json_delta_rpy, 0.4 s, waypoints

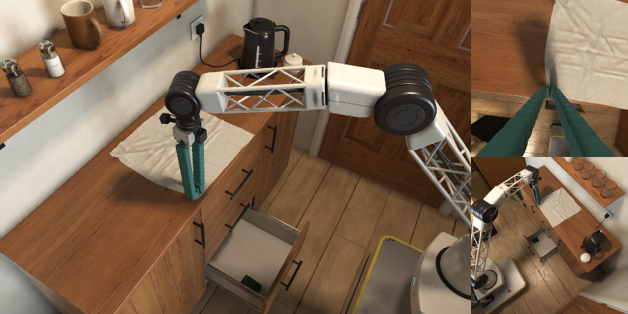R 986 358 775, -1 0 -100, 1 -100 0, 2. Camera 513 942 1822, 31 -57 -76, -86 -51 3

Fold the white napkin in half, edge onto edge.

{"arm": {"position": {"x": 0.0, "y": -4.7, "z": 17.8}, "grip": 0.03}}
